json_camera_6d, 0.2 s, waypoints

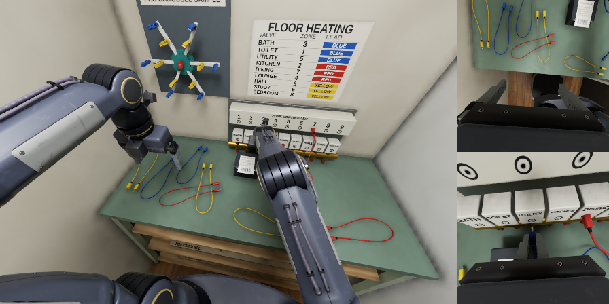R 159 -26 886, 10 17 98, 98 13 -13, 12. L -191 26 476, 3 62 79, 98 12 -13, 110. Base. Camera 709, 0 -73 -69
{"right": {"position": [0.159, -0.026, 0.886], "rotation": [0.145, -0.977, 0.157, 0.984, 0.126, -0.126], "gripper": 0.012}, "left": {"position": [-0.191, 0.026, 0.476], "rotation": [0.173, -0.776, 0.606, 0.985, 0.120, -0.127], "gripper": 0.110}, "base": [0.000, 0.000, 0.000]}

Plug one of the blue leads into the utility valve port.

{"right": {"position": [0.159, -0.026, 0.886], "rotation": [0.145, -0.977, 0.157, 0.984, 0.126, -0.126], "gripper": 0.000}, "left": {"position": [-0.191, 0.026, 0.476], "rotation": [0.173, -0.776, 0.606, 0.985, 0.121, -0.127], "gripper": 0.110}, "base": [0.000, 0.000, 0.000]}
